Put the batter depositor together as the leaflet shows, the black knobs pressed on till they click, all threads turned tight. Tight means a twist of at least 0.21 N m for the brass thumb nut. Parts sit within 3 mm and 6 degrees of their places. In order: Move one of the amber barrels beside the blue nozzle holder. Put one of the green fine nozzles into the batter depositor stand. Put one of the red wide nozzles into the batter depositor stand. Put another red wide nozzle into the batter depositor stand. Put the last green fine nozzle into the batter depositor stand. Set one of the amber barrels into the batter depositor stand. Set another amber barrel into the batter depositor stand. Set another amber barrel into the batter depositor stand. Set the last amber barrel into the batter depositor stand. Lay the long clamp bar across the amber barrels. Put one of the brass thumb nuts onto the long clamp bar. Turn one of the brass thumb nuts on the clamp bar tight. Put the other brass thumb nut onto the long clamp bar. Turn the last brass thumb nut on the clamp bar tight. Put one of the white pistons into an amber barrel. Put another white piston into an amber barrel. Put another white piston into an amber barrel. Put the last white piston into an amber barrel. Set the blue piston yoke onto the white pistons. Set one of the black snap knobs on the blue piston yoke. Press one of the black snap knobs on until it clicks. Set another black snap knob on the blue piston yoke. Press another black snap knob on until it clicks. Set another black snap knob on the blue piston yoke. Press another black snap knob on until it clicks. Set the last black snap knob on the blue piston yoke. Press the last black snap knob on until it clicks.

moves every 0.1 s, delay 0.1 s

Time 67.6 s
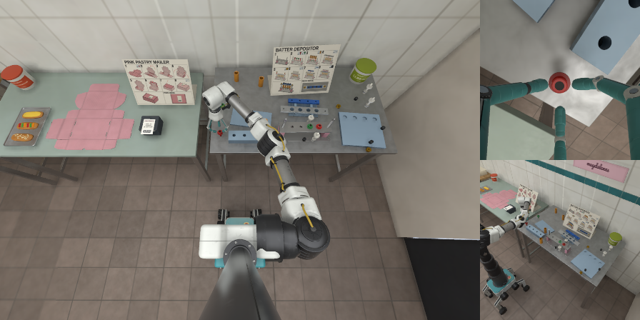C569 R467752397501600500504500400038t500475700i522513700m478513699e531679335 E500569

R498518499500500501500
R499517499
R500514499
R500509499
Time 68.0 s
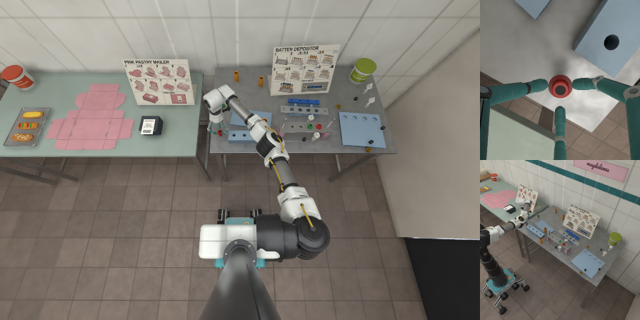C569 R466757397500600500504500400038t500475700i522513700m478513699e530681335 E500569

hold
hold
R499499498t500503500i497498500m502499500
Rt500505500i495497500m504497500
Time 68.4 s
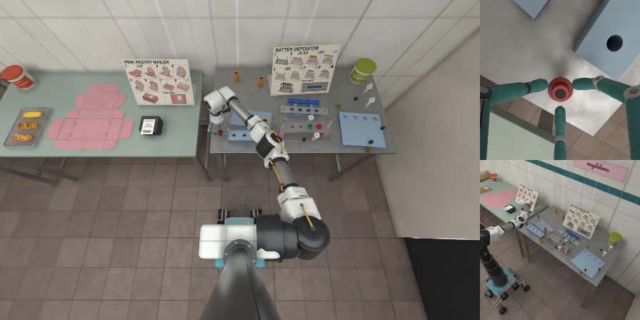C569 R466759398500600500504500400038t500475700i522512700m478513699e530682334 E500569

Rt500505500
Rt500505500i495497500m504498500
Rt500504500m504498500
Rt500501500i499499500m501500500
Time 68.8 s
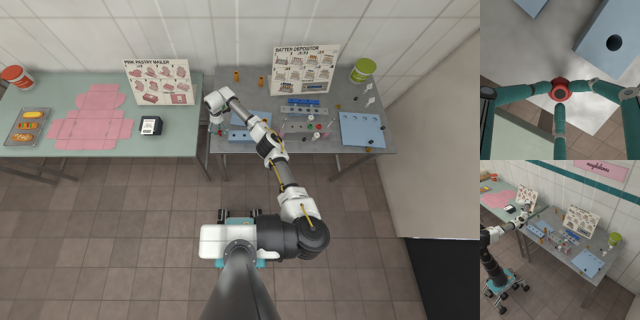C569 R466759397500600500504500400026t500481700i516510700m483510699e530682334 E500569

Rt500505498i493496497m505497498
Rt500509497i488492495m510494496
Rt500509497i488492495
Rt500510497i487492495m512494496
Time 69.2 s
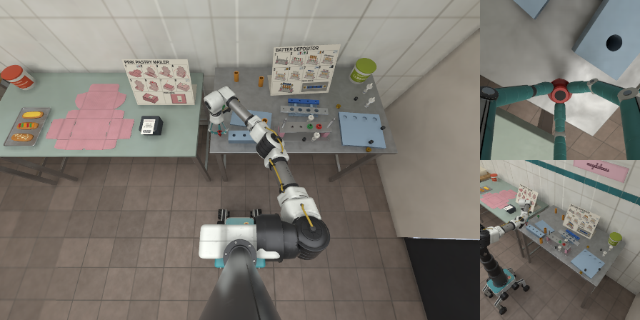C569 R466759397500600500504500400021t500484699i515509699m485508698e530682334 E500569

Ri487492495m512494496
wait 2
R500493499
R501485498
R509473493500500499500
